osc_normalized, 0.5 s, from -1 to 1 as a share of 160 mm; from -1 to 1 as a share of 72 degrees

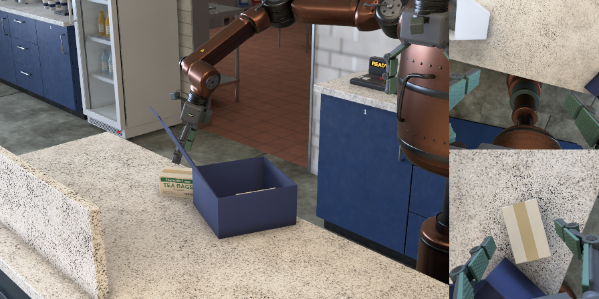R 481 -699 137, 18 -25 -95, -82 -57 0, 104. L 500 142 496, 0 0 -100, 0 -100 0, 138. Camera 1625 819 880, -61 -70 -36, -75 66 -2

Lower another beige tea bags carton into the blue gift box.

[0.061, -0.073, -0.408, 0.000, 0.000, 0.000, -0.51, 0.000, 0.000, 0.000, 0.000, 0.000, 0.000, -1.00]
